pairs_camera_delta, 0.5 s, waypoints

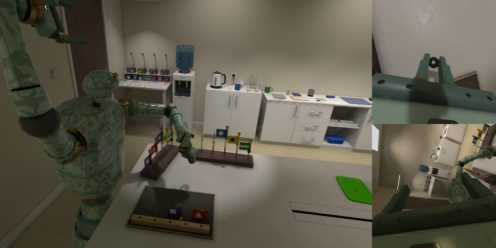R -334 -305 685, 43 -15 89, 36 93 -2, 110. L 33 223 1380, 22 72 66, 78 28 -57, 20. Base. Camera 901, 3 -92 -40

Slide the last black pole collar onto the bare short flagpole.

R: position x=+0 y=+0 z=+0 | L: position x=+60 y=-122 z=+141 rotation rx=+0.5 ry=-20.5 rz=-8.9 grip=-19 | base forward=+0 left=+0 turn_left=+0.0
